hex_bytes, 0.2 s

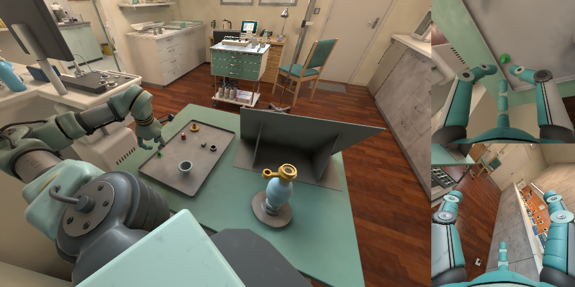R 531 312 -290, 41 7 91, 86 -37 -36, 142, tips 0 -82 147, 71 41 147, -71 41 147. L -251 460 503, -7 97 24, 89 17 -41, 26, tips 0 21 146, 18 -10 147, -18 -10 146. Base. Head 50 42. Camera 547, 0 67 74, 100 0 0

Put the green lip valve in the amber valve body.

7FD8027FC80080080000080080080080080080080080080081D7ED9336E66C9802D12800800800800800800800800800800800800800800
